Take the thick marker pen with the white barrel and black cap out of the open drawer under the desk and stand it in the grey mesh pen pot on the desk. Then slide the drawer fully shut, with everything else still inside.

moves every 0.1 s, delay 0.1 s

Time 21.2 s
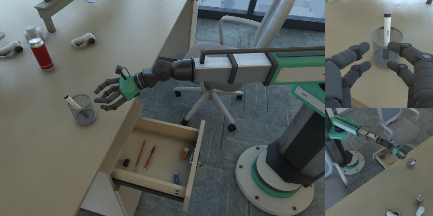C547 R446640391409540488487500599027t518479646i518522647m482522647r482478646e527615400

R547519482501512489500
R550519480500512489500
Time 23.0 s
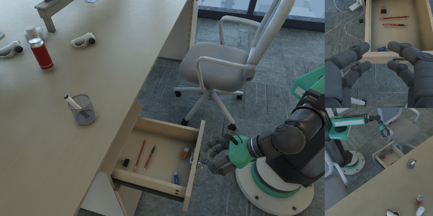C547 R539659340433571520528500596027t518479646i518522647m482522647r482478646e599615345

R501500498
hold
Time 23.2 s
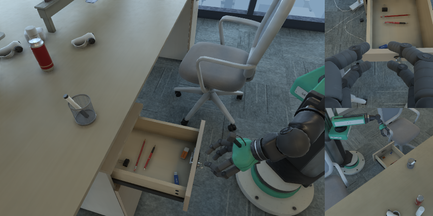C547 R540659339433571520528500596027t518479646i518522647m482522647r482478646e600615343

hold
R501501500
R501504500
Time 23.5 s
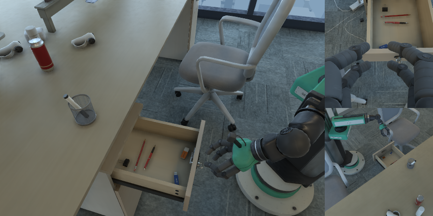C547 R540659339433572520528500596027t518479646i518522647m482522647r482478646e600615343

R500509500e499508500
R500515500e499514500
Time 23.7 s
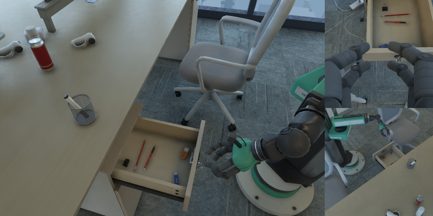C547 R540660339433572520528500596027t518479646i518522647m482522647r482478646e600616343

R500520500e499519500
R500525500e498522500
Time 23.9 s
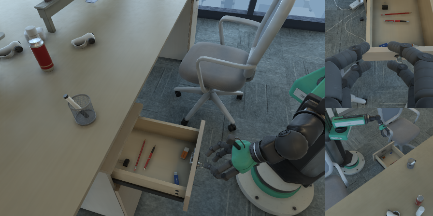C547 R540663339433572519528500596027t518479646i518522647m482522647r482478646e600619344

R500528500e496522500
R500528500e497521500
